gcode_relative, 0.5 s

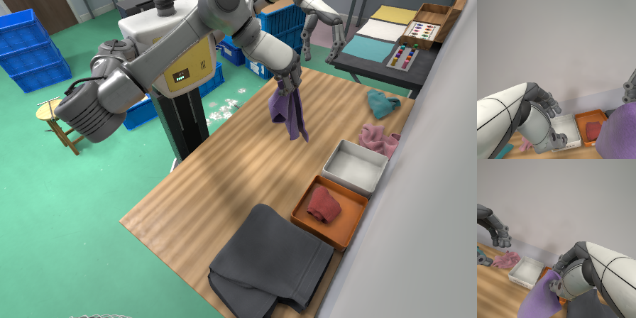R 609 15 1239, -7 33 -94, 98 20 0, 0, tips 18 45 133, 25 62 135, 7 60 135, -12 57 131. L 588 173 1237, 23 -31 -92, -91 -40 -9, 40, tips 14 -23 134, 25 -79 135, 7 -79 135, -11 -80 131. Base. Camera 955 -396 1601, -51 36 -78, 64 76 -7

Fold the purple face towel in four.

T1 G91 G1 X3.5 Y-10.6 Z6.2 A-11.6 B-2.5 C1.3 S0.0
T1 M100 (middle) -0.6 -1.0 0.0
T2 G91 G1 X-4.2 Y30.3 Z-23.0 A-7.7 B-0.5 C-3.2 S46.7
T2 M100 (thumb) 0.3 2.0 0.0
T2 M100 (index) 0.0 -2.7 0.0
T2 M100 (middle) 0.0 -2.7 0.0
T2 M100 (ring) -0.1 -3.2 0.1
M100 (base) 0.1 0.3 0.0
